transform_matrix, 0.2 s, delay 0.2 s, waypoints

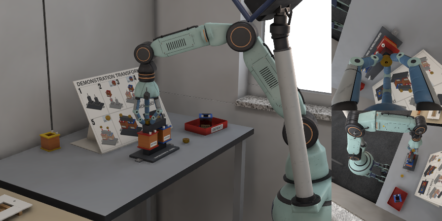R 503 127 145, 0 0 -100, 100 2 0, 22, tips 0 -19 146, 16 9 147, -16 11 146. Base. Camera -474 1721 717, 47 -84 -28, -87 -49 -1
matrix: -0.023 1.000 -0.004 0.503 1.000 0.023 -0.001 0.127 -0.001 -0.004 -1.000 0.145; gripper: 0.022; thumb: 0.000 -0.019 0.146; index: 0.016 0.009 0.147; middle: -0.016 0.011 0.146
base: 0.000 0.000 0.000

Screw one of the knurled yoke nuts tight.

matrix: 0.809 0.588 -0.001 0.502 0.588 -0.809 -0.006 0.126 -0.004 0.004 -1.000 0.147; gripper: 0.007; thumb: 0.000 -0.011 0.143; index: 0.005 0.004 0.141; middle: -0.007 0.001 0.141
base: -0.001 0.000 0.000
